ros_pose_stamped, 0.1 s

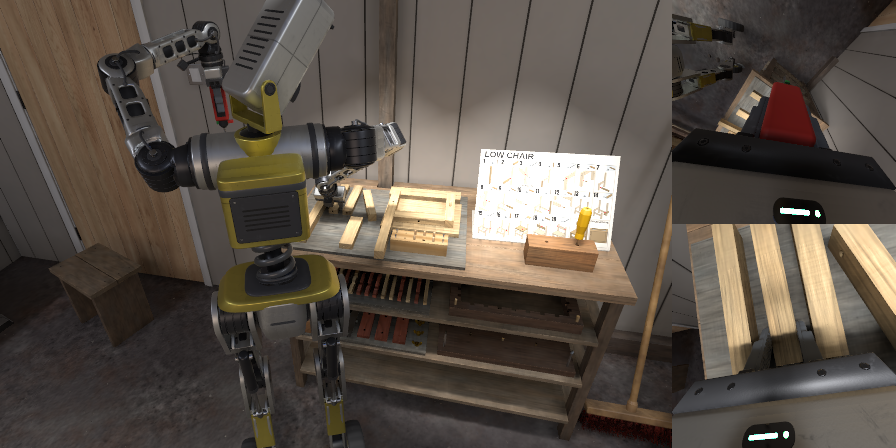R 545 -231 791, 53 -24 -81, -41 -91 0, 34. L 479 116 1225, 0 -2 -100, 100 1 0, 42. Base. Camera -903 -36 1620, 84 -11 -53, -16 -99 -4
right_pose: {position: {x: 0.5450, y: -0.2313, z: 0.7912}, orientation: {x: 0.931, y: -0.198, z: 0.301, w: 0.063}}
right_gripper: {position: 0.0342}
left_pose: {position: {x: 0.4788, y: 0.1158, z: 1.2254}, orientation: {x: 0.702, y: 0.712, z: -0.009, w: 0.006}}
left_gripper: {position: 0.0418}
base: {forward: 0.0000, left: 0.0000, turn_left: 0.000}

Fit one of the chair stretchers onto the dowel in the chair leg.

right_pose: {position: {x: 0.5449, y: -0.2313, z: 0.7952}, orientation: {x: 0.930, y: -0.199, z: 0.302, w: 0.062}}
right_gripper: {position: 0.0243}
left_pose: {position: {x: 0.4786, y: 0.1158, z: 1.2265}, orientation: {x: 0.702, y: 0.712, z: -0.009, w: 0.006}}
left_gripper: {position: 0.0318}
